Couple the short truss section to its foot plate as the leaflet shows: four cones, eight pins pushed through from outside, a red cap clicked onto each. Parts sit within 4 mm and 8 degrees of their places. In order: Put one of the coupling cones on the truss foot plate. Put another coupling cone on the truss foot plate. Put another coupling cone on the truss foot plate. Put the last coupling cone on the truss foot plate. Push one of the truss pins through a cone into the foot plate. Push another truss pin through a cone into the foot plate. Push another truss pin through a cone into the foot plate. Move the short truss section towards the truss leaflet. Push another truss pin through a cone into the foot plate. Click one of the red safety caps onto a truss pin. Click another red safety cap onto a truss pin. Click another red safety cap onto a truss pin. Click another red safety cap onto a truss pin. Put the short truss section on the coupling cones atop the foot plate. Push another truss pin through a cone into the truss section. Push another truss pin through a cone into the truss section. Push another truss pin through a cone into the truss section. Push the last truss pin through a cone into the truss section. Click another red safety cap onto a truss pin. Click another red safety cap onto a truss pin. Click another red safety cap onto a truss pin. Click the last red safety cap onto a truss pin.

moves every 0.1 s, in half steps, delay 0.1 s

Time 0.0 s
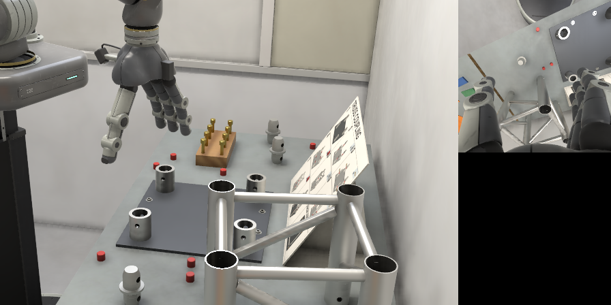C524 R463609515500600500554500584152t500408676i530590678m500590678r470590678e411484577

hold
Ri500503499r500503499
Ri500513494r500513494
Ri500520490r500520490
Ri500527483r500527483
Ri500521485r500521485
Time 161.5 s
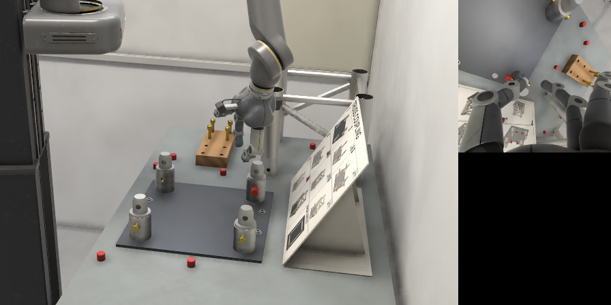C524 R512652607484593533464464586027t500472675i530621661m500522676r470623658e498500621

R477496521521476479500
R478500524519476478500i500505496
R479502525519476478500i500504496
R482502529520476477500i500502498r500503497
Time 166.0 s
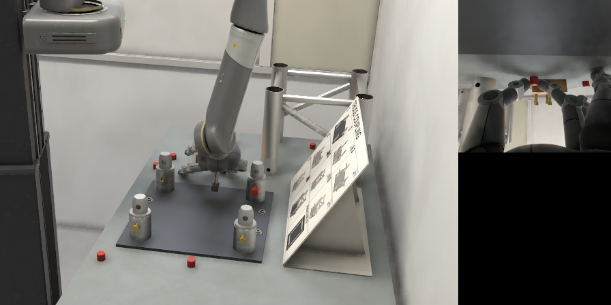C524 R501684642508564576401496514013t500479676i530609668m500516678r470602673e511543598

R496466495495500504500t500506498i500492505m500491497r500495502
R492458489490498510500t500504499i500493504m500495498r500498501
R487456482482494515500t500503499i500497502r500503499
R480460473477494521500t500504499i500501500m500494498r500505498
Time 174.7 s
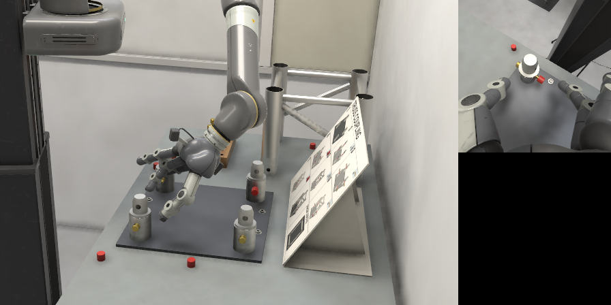C524 R465668563434573484468492594096t500439676i530625656m500559678r470625657e500552647

R499498481496534495500
R500498484496534495500
R498498483496532495500
R496500482495530497500
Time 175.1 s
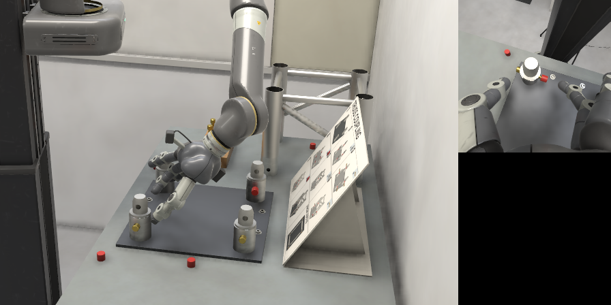C524 R465668560434575498493496600096t500439676i530625656m500559678r470625657e506550634

R492504486496526498500
R489510491499520497500
R484516496499512497500
R480524498498506499500
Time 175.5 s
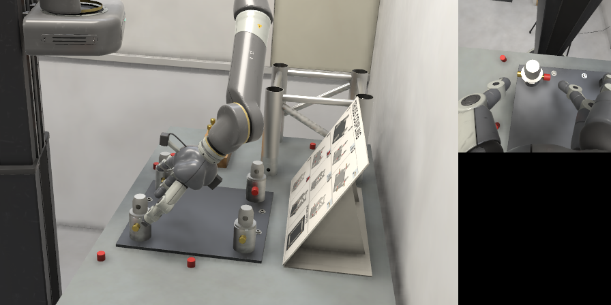C524 R464669557436576510513498599096t500439676i530625656m500559678r470625657e508550624

R476528503
R475530504
R477526504
R483520502
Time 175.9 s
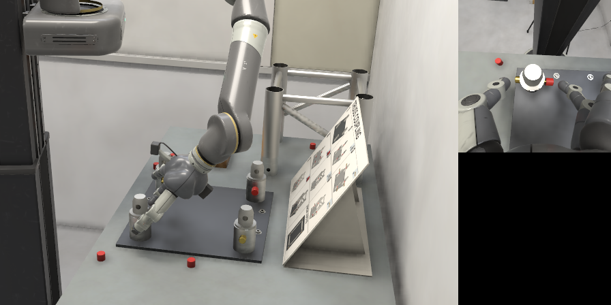C524 R459674557436576511515499599096t500439676i530625656m500559678r470625657e509554621

R490512501
hold
R500500500
hold
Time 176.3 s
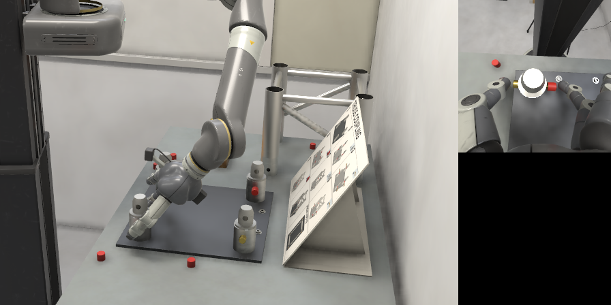C524 R456678557437577511515499599096t500439676i530625656m500559678r470625657e508556621

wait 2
Rt500508500m500492499
R501500503t500512500m500489499
Rm500489500
Rt500501500i500499501m500496500r500499501
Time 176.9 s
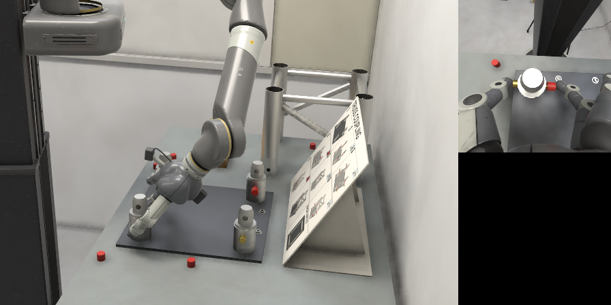C524 R456678558437577511515499599082t500446676i530625656m500551678r470625657e508556621

Rt500507500i500494505m500487499r500495505
R500500500t500516499i500493506m500474496r500493506
Rt500523497i500492506m500467493r500493506
Rt500522497i500492506m500470493r500492506
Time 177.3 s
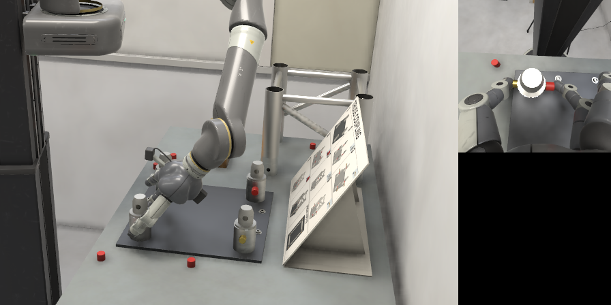C524 R456677558437577511515499599077t500447676i530620661m500547678r470619662e508556621

Rt500524496i500492506m500467493r500492506
Rt500521497i500492505m500470494r500492506
Rt500519498i500492505m500473495r500492505
Rt500518498i500492505m500475496r500493504
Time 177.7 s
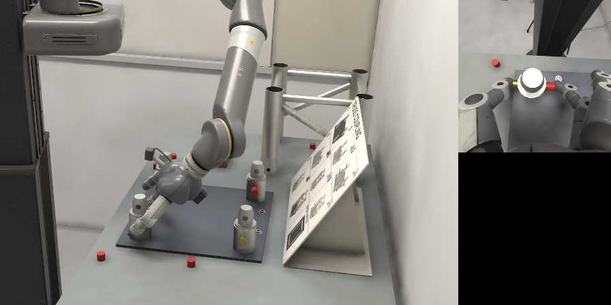C524 R456678558437577511515499599076t500448676i530609668m500547678r470610668e508556621

Rt500517498i500492505m500477496r500495503
Rt500516498i500492505r500494503
Ri500492504m500478496r500494503
hold
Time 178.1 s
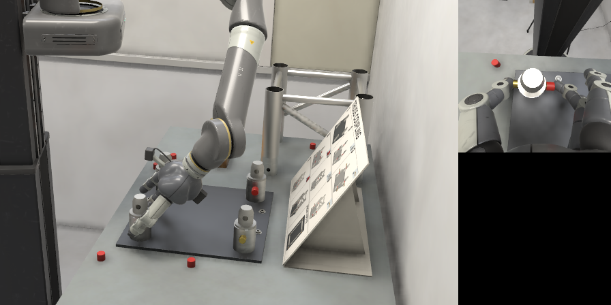C524 R456678558437577511515499599077t500448676i530600674m500547678r470602673e508556621

Rr500496502
Ri500498501r500496502
hold
R497500501r500497501
Rt500508500m500489499r500499500
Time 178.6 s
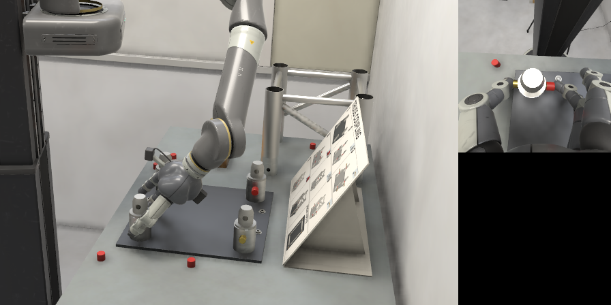C524 R456678558437577511515499599077t500448676i530595676m500547678r470596676e508556621

Rt500499500i500501500m500499500r500502499
Rt500498500m500501500
R499500502t500498500m500502500
Rt500498500m500503500
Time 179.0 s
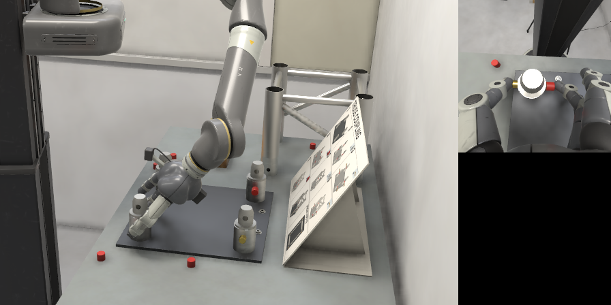C524 R456678558437577511515499599081t500445676i530596676m500549678r470597675e508556621

Rt500494500i500508496m500509500r500508496
Rt500493499i500515491r500516490
Rt500495500i500516490r500516490
Rt500499500i500515490r500516489
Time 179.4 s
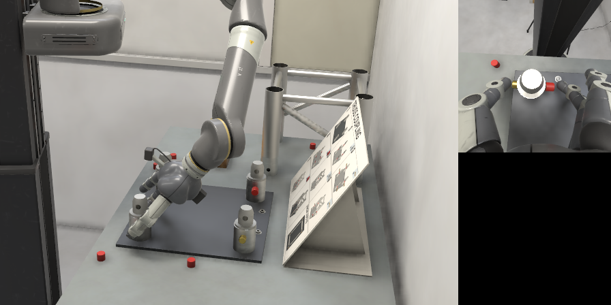C524 R456678558437577511515499599094t500440675i530606671m500557678r470608669e508556621

Ri500514489r500512491
Ri500511491r500509493
R504494500
R513484498
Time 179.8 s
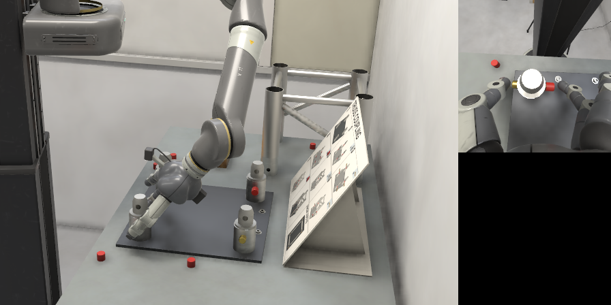C524 R456677558437577511515499599095t500439676i530622659m500558678r470623658e508556621

R523472495t500508500i500502499m500491500r500501499
R532462492t500511500m500488500
R536456488502500496500t500510500m500488500
R533458482503502490500t500509500m500488500e504462489
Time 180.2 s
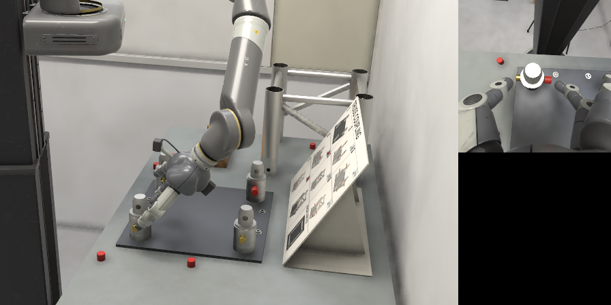C524 R462671557437577511515499599079t500447676i530625657m500549678r470624657e509552622

R523464474506502481500t500511500m500488500
R516470467508502473500t500511500m500488500
R507472463509502466500t500512500m500488500
R499472461508500465500t500512500m500489500
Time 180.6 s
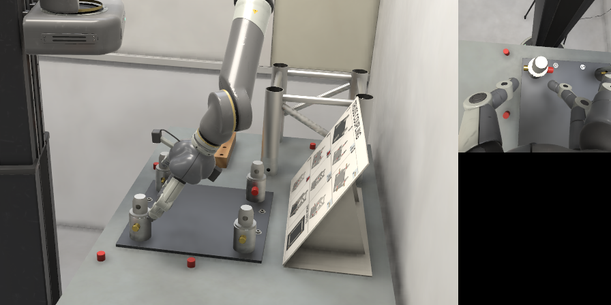C524 R467664552448584515516493598057t500456676i530625657m500537678r470625657e510541616

R489472462508500465500t500512500m500495500
R478474465508500465500t500505500m500496500
R471478466506500464500t500505500
R465482467506500464500t500502499m500495499r500499501
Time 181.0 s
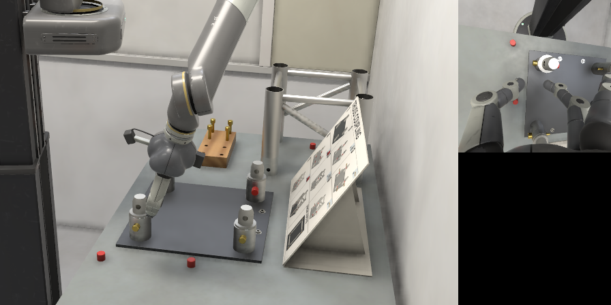C524 R464657543475595521512481598035t500469676i530625657m500527678r470625657e510528599

R462488470504500463500t500508498i500497503m500488497r500495504e478474399
R456494471503498465500t500502499i500499500m500497499r500499500
R454500475501498464500t500506499i500497502m500493498r500496503
R455506478500498463500t500498501i500502498m500507502r500503497
